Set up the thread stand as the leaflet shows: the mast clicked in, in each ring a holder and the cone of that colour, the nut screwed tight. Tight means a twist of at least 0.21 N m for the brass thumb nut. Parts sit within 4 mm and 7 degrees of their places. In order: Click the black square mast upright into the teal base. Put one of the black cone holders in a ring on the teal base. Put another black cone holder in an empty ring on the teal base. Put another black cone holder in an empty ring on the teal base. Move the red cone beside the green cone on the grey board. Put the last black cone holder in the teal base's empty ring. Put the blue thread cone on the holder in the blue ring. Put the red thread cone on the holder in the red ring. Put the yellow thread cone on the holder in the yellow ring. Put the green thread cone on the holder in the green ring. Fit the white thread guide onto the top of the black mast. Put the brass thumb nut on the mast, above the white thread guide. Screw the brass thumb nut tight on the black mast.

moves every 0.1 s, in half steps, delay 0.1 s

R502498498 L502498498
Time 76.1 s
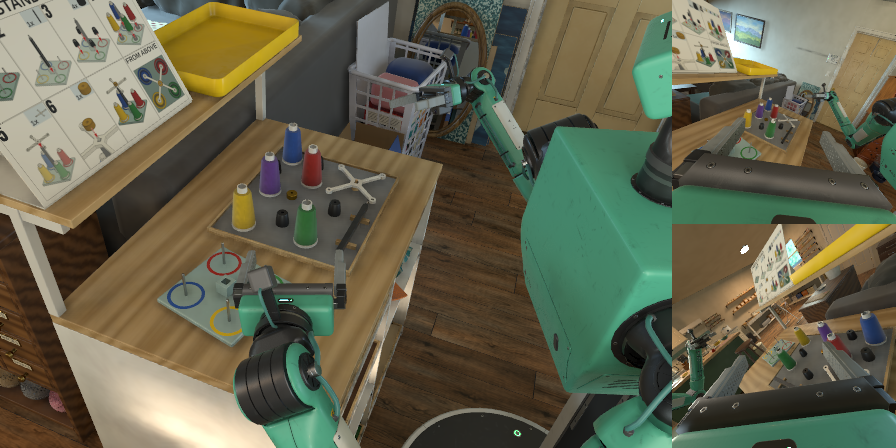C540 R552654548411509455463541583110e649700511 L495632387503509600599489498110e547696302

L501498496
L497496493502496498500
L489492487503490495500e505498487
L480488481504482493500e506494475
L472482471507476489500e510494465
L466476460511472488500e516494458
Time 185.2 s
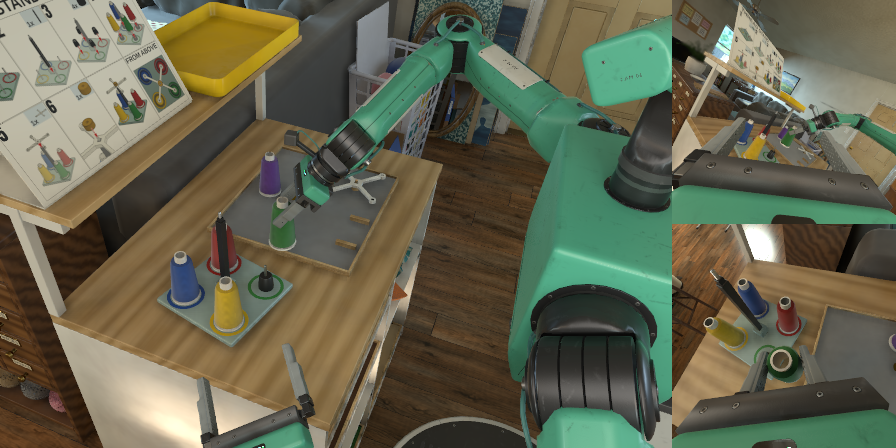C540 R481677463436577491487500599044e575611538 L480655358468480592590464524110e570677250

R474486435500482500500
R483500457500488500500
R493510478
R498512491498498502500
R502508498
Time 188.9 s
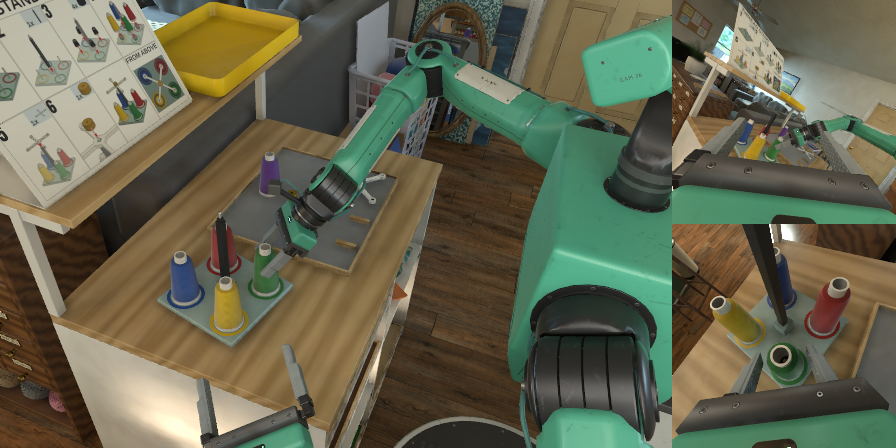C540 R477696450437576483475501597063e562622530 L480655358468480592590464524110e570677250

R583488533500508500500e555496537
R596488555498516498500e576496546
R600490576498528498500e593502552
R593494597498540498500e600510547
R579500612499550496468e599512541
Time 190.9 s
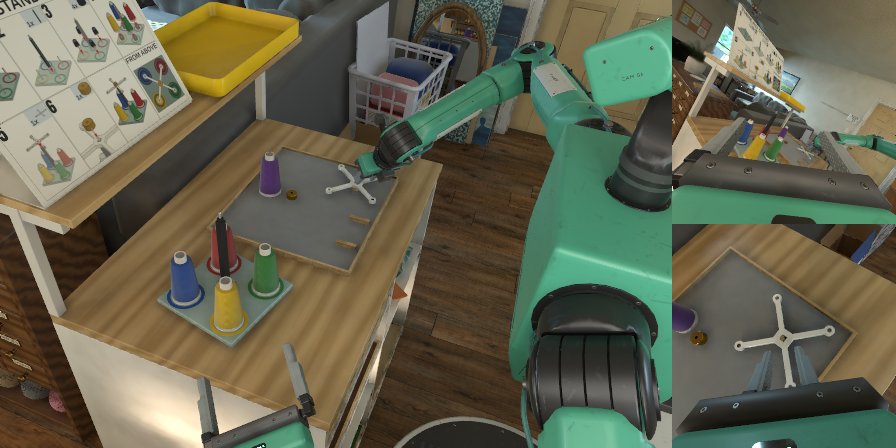C540 R533702539472582550588501547031e626627552 L480655358468480592590464524110e570677250

hold
R502500498
R502510498
R503522497500500498500
R501534496
R500542498e476508499
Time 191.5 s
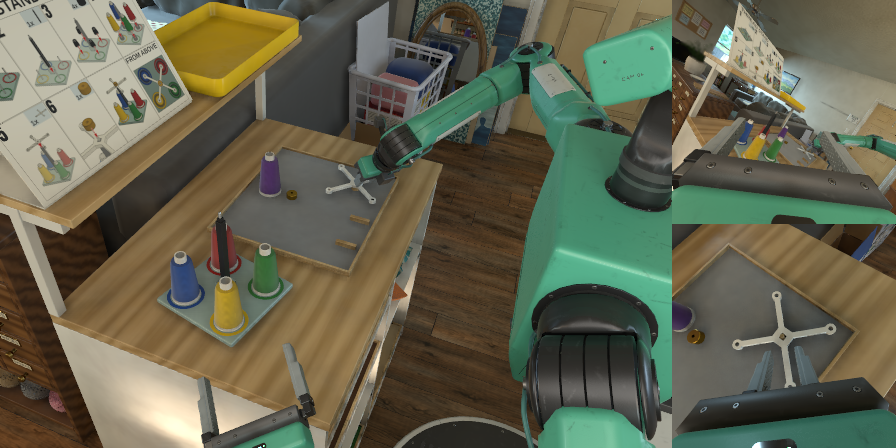C540 R533705538473583550588500547031e624627552 L480654358468480592590464524110e570677250

R502534498
R502518498
hold
hold
R502500498500500500468
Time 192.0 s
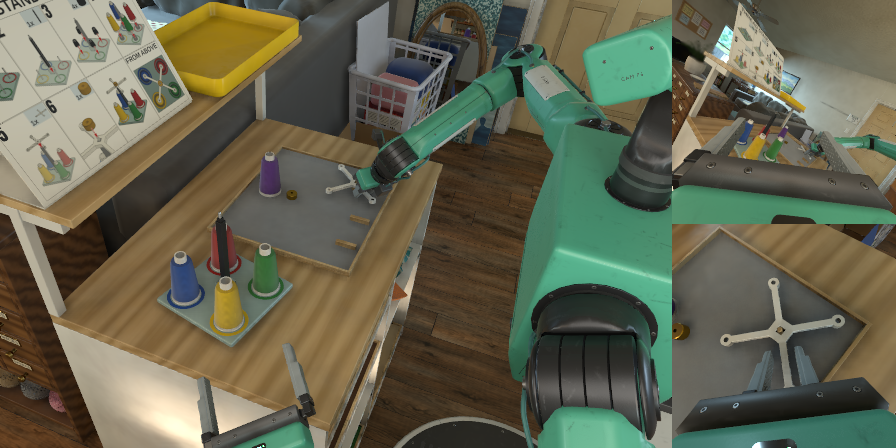C540 R533712538473583550588500547031e621629551 L480655358468480592590464524110e570677250

hold
hold
hold
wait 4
R500496498
hold
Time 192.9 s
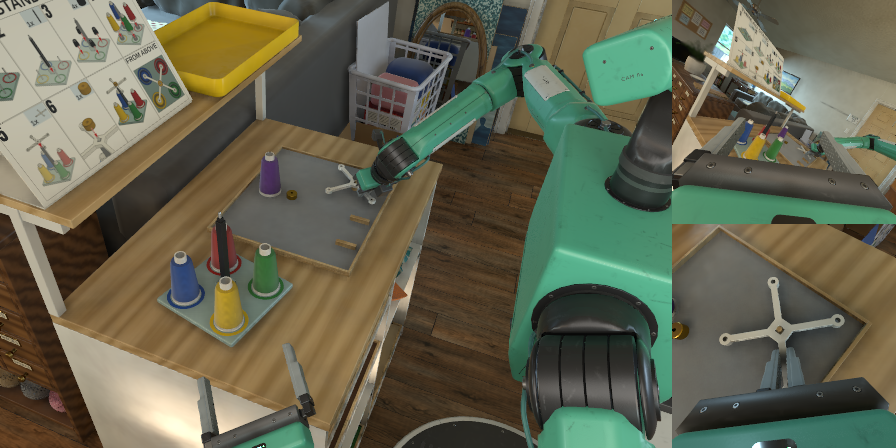C540 R533713538473583550588500547008e621629551 L480655358468480592590464524110e570677250

hold
hold
R500486500
R500474498
R497460493500498500500
R491448486500494500500
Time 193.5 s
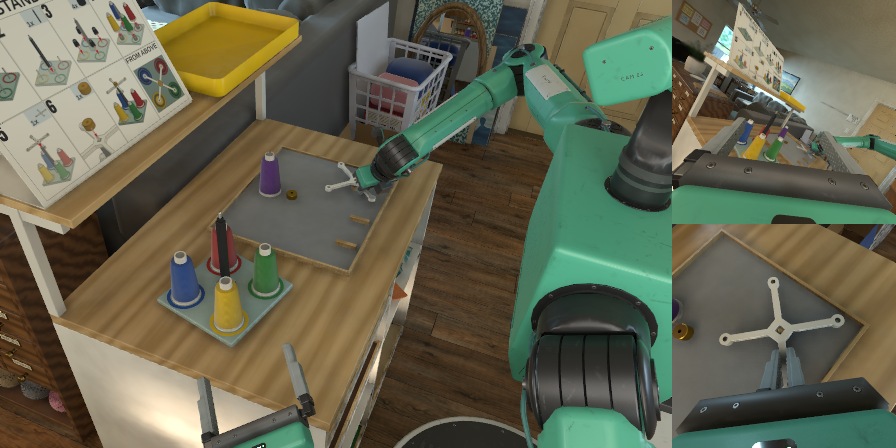C540 R532710538473583550588500547008e622628552 L480655358468480592590464524110e570677250

R473434465500484500500
R454424442500474500500e467476501
R441422427500468500500e451470497
R434424420500464500500e442470495
R432424413500460500500e436470492
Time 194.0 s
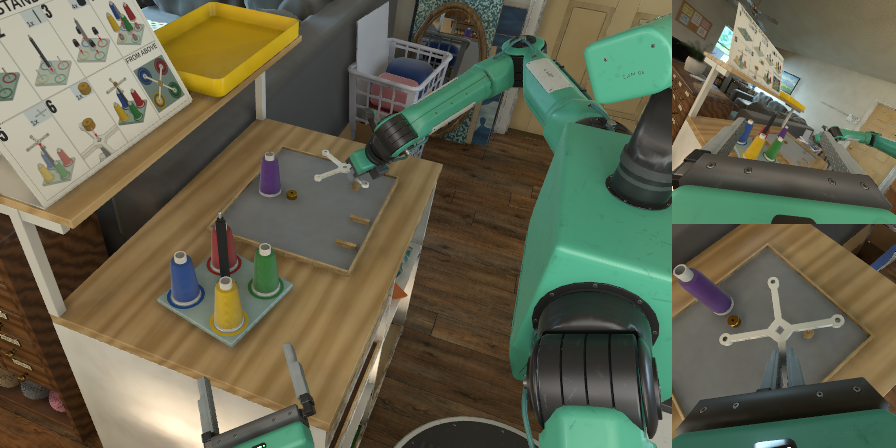C540 R523692526465583544578500562008e617623551 L480654358468480593590464524110e570677250

R432426413500460500500e435470489
R432428413500462502500e430470484
R430432412500460502500e432466483
R428436412500460502500e429466478
R427438408498460500500e426466473
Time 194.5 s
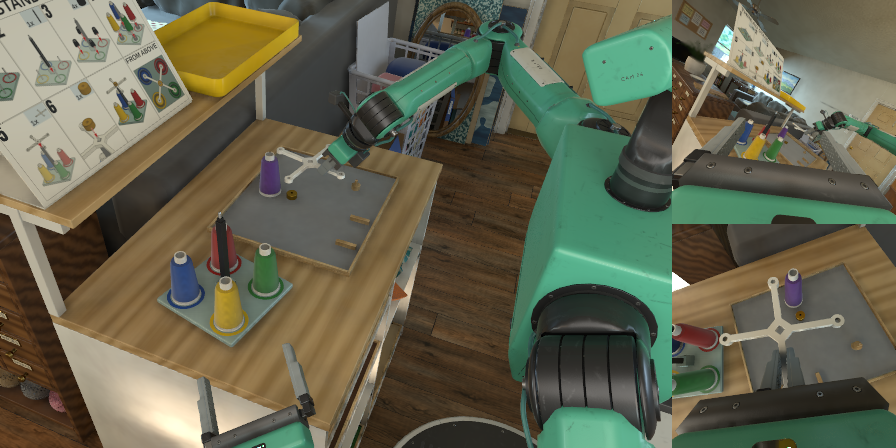C540 R503672502451583528550500587008e598614548 L480655358468480592590464524110e570677250

R423442405498458500500e422468466
R423450407500458502500
R420460408500458502500
R418470408500460502500
R418482410500460502500e419494449
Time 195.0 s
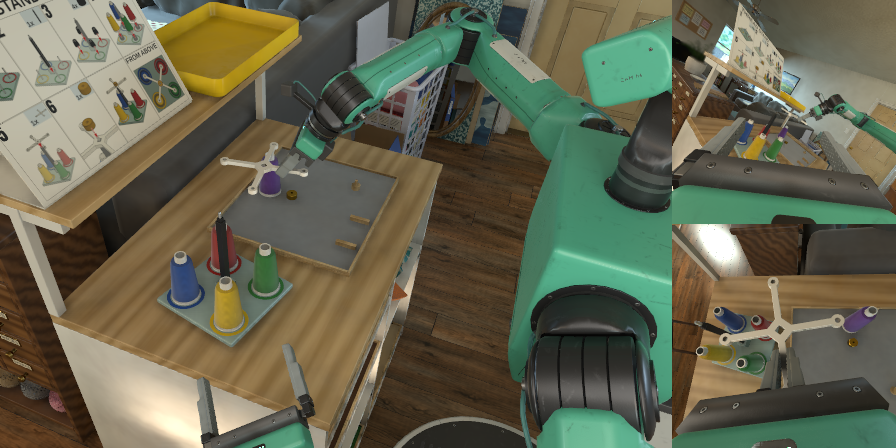C540 R481658477445583507512500599008e577607538 L480655358468480592590464524110e570677250

R422494419500464500500e426498448
R436502436498472502500e442508458
R455510455498480502500
R475512476500488502500
R490510490500494502500
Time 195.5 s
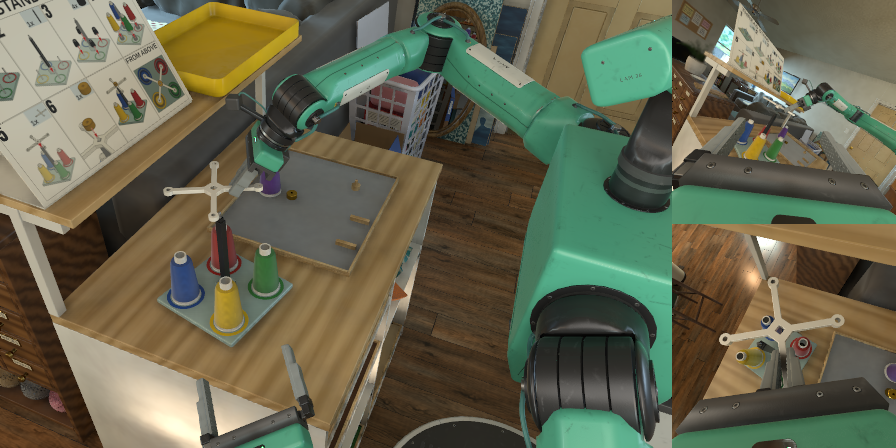C540 R462657456445583490482500598008e559607526 L480655358468480592590464524110e570677250

R499506496
hold
hold
hold
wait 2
R503498505
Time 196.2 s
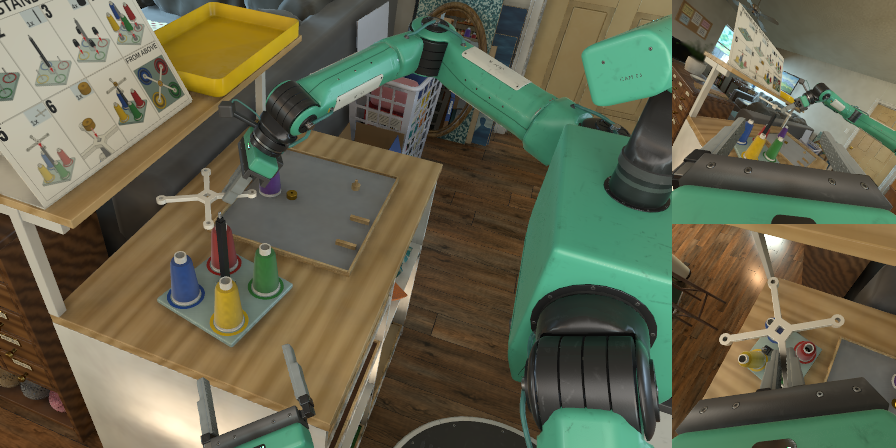C540 R460659455445583488480500598008e557608525 L480655358468480592590464524110e571677250

hold
R503498503
hold
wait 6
R512498490500498500500
R523500479
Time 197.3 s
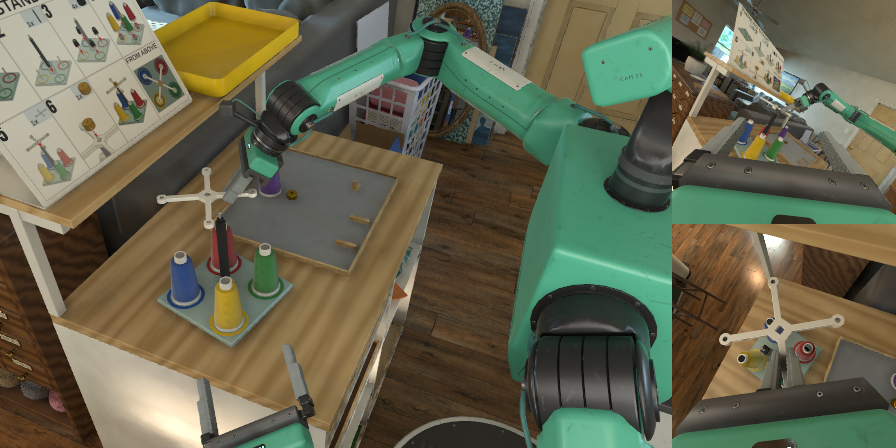C540 R460659455445583488480500598008e558608525 L480655358468480592590464524110e570677250

R531500470
R532502468500498500500
R523508479
R510518492
R504524501
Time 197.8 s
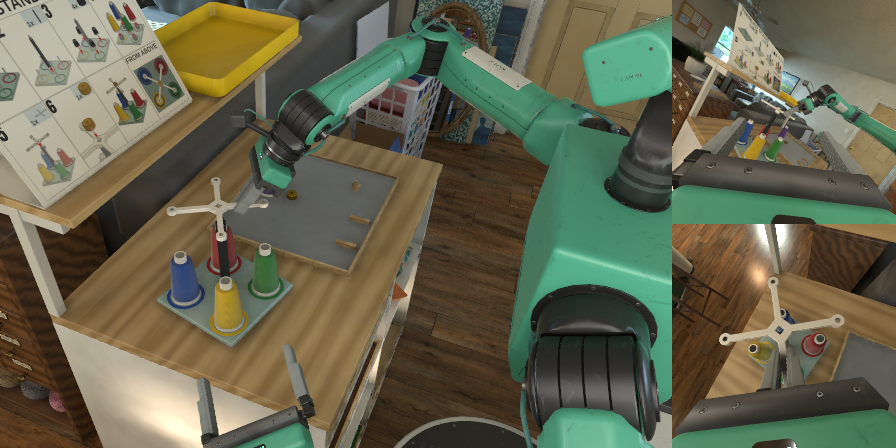C540 R466660448445583488478500598008e557608525 L480655358468480592590464524110e570677250

R502524500
R502520500
R504514501
R504508501
Re498496498
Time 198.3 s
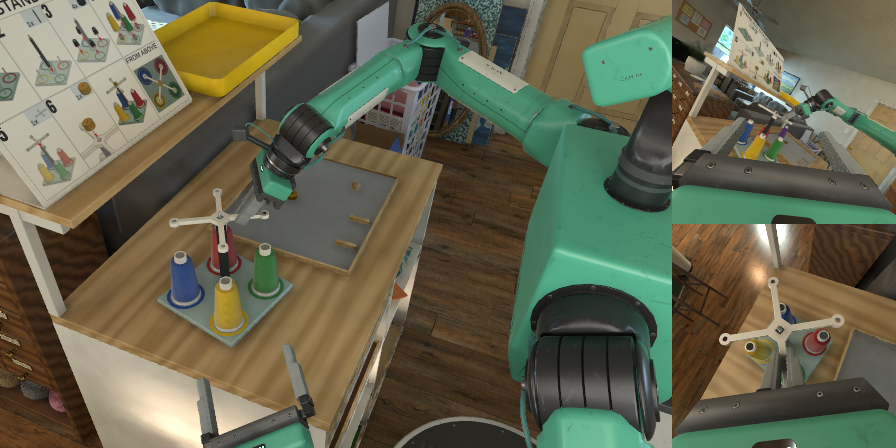C540 R467666448446583487478500598008e557612525 L480655358468480592590464524110e570677250

hold
hold
R502502502500500500525
hold
R504500501
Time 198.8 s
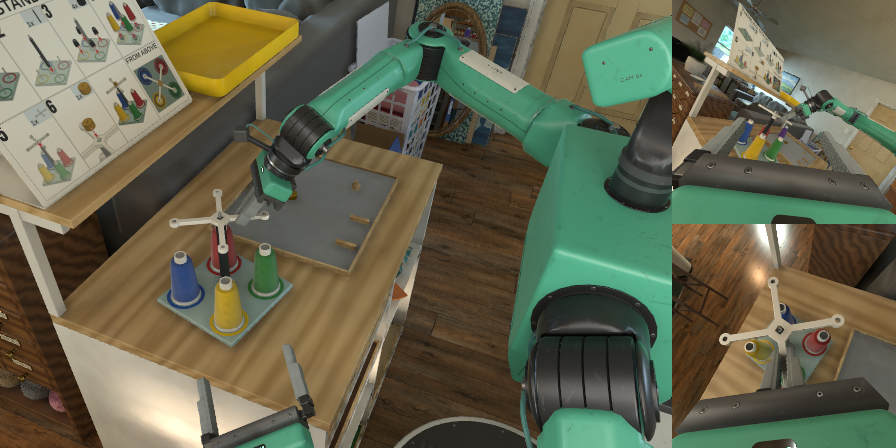C540 R467667448445583488478500598017e557611525 L480655358468480592590464524110e570677250

hold
hold
hold
hold
R507484504
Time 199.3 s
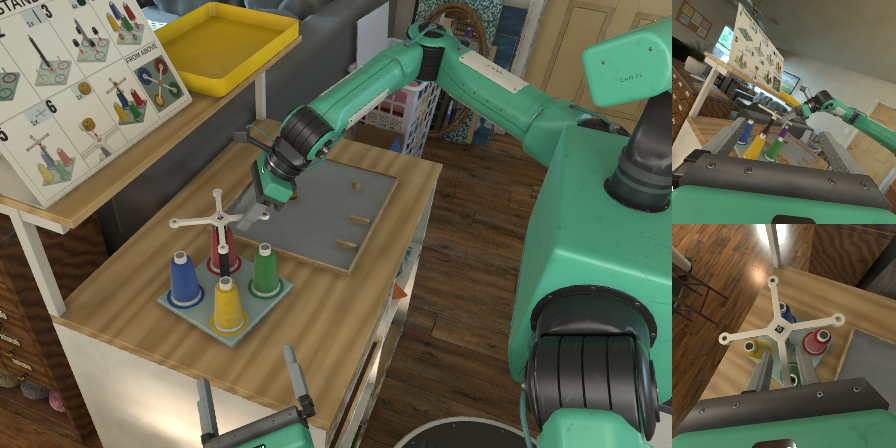C540 R467667448445583488478500598033e557611525 L480655358468480592590464524110e570677250

R513470507
R525454516500502498500
R533444528501504494500
R535456545500506490500
R531482560499510487500
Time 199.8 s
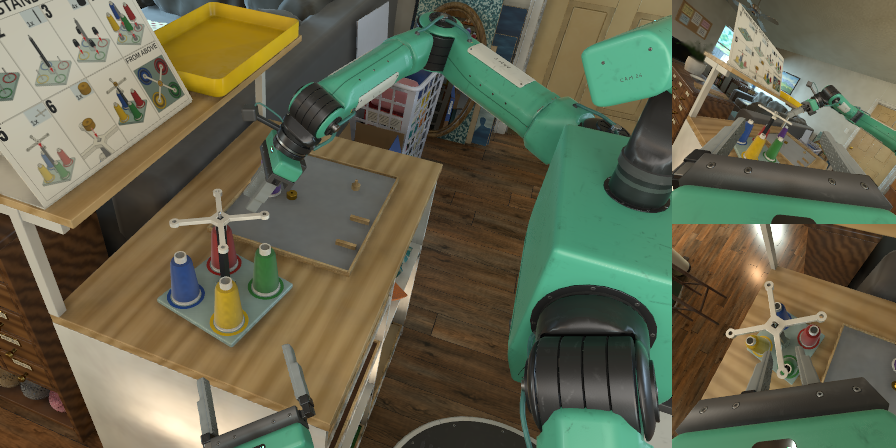C540 R472657452447584489480500598033e561607528 L480655358468480592590464524110e570677250

R528514584500514482500e540498530
R527536600501516478505
R525550608501516478500
R524560612501516478500
R520564609501516478500
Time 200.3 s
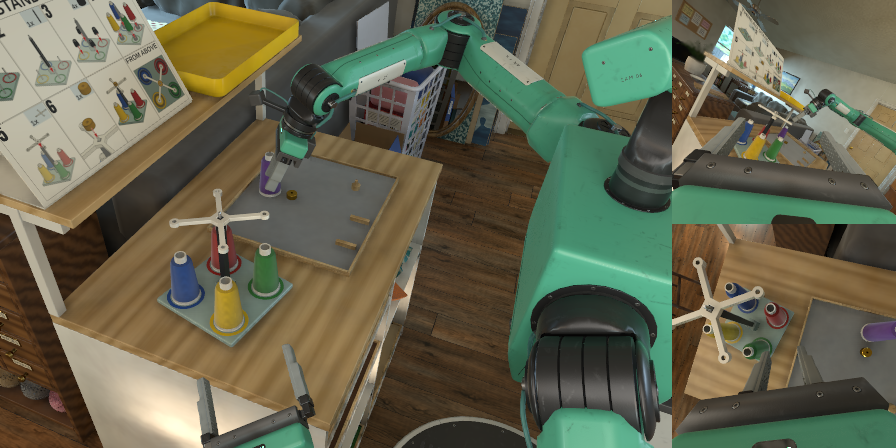C540 R479664477463593495494503600038e572608536 L480655358468480592590464524110e570677250

R519566609501516478500e519524515
R515566604501516480500e516524512
R517568606501516480500e510524508
R517570604501514480500
R514568602501514480500
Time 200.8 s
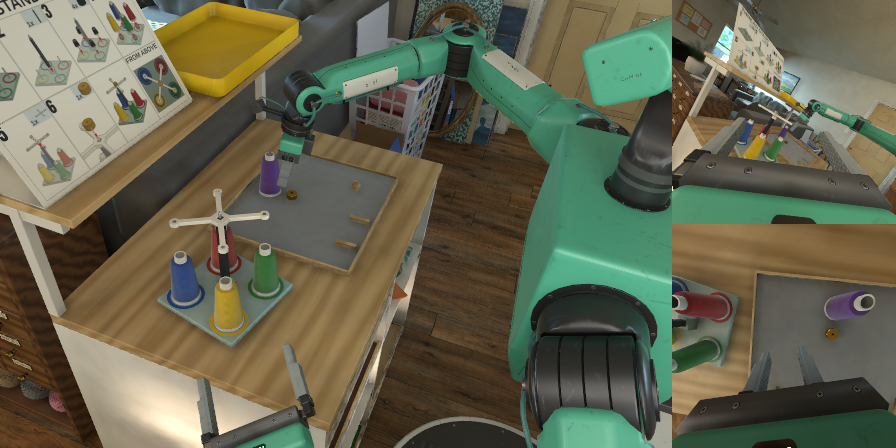C540 R484684507482598499509503600038e579615541 L480655358468480592590464524110e570677250

R515570596500514482500
R513564587502512484500
R511554568503510488500
R506544544502506492500
R504530526501502496500
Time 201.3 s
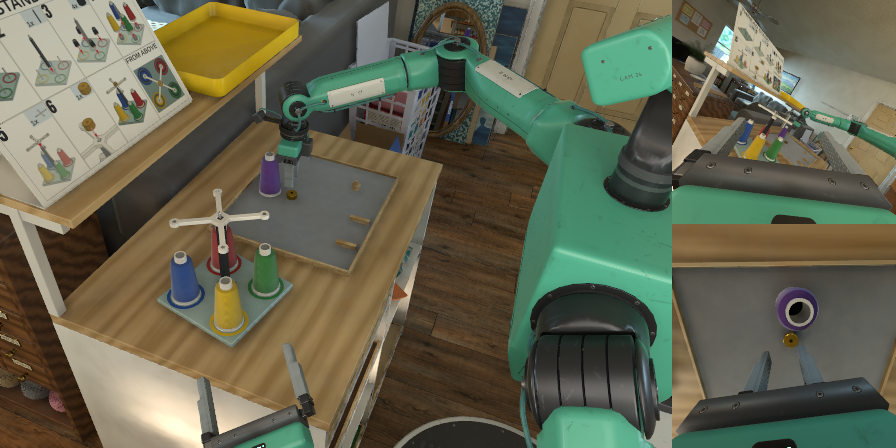C540 R487701530498600500520501598038e578623541 L480655358468480592590464524110e570677250

R502518511500502498500
R502506502
hold
hold
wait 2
R500498498
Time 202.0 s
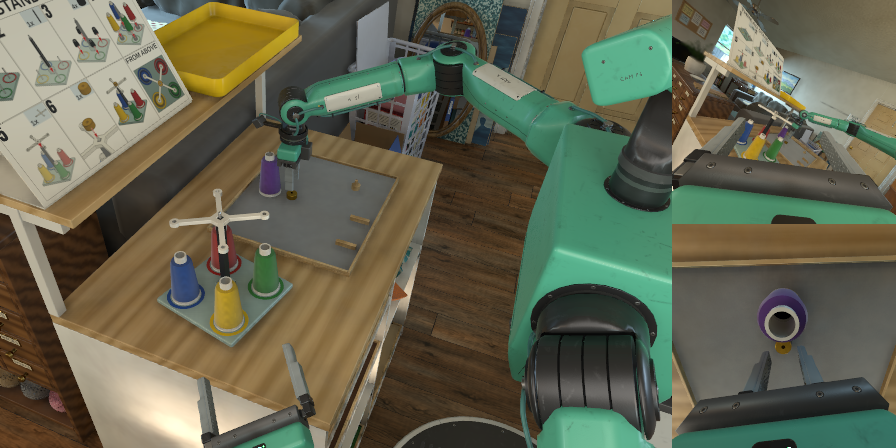C540 R487705532499600500522500598038e577626540 L480655358468480592590464524110e570677250

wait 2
R502498498
hold
R502500500
R502510500
R504522499500498498500
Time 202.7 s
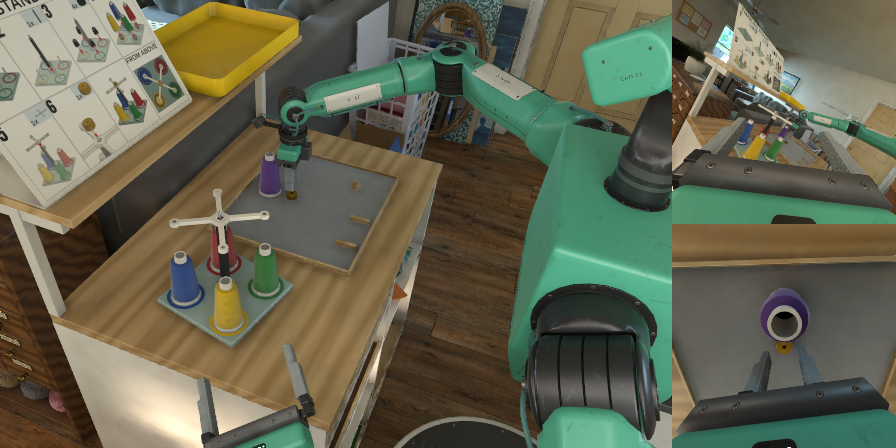C540 R487705532499600500522500598038e577626540 L480655358468480592590464524110e570677250

R505534497
R504538499
R504530501
R502518500
R500506498
